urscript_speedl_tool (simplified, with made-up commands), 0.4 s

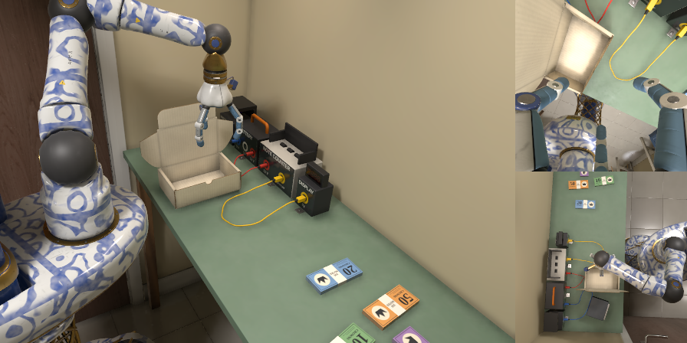R -87 509 1016, -1 100 -1, 51 -1 -86, 105, tips 0 -60 147, 52 30 147, -52 30 146. Base. Camera 745, 3 52 85, 100 -6 0

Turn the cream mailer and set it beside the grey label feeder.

halt
